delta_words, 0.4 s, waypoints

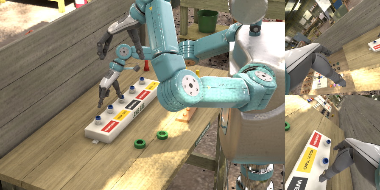R -168 984 1730, 0 100 0, -74 0 -67, 71, tips 15 -12 123, 15 103 125, 6 44 75. L -74 557 1254, 0 100 0, 99 0 -16, 96, tips 15 12 123, 21 -106 124, 4 -106 125. Base. Camera 1087, -1 48 87, 100 2 0

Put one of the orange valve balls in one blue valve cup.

R right 25 up 10 away 5 tipaway 0 close 19t500516501i500488500m501499500 L right 1 tipaway 0 B500499500
